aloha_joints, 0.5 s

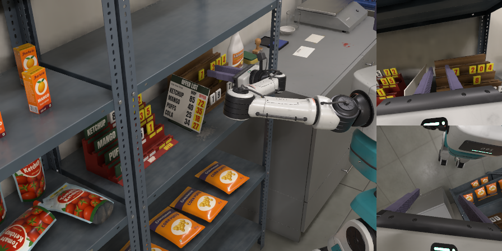R joints 161 29 -118 85 -32 109 -129, 334 -166 347, 0 0 -100, 0 100 0, 128. L joints 113 70 -121 129 5 -90 -78, 557 433 185, 83 55 -8, 55 -83 0, 40. Torso joints 332. Base. Camera -1036 1142 1040, 79 -30 -53, -37 -93 -3
[1.978, 1.222, -2.111, 2.256, 0.092, -1.564, -1.367, 0.31, 2.815, 0.498, -2.055, 1.482, -0.552, 1.901, -2.258, 1.00, 0.332, 0.000, 0.000, 0.000]

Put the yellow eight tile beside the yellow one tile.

[1.769, 0.807, -2.092, 1.949, 0.117, -1.646, -1.163, 0.31, 2.814, 0.498, -2.055, 1.477, -0.551, 1.904, -2.259, 1.00, 0.330, 0.000, 0.000, 0.000]
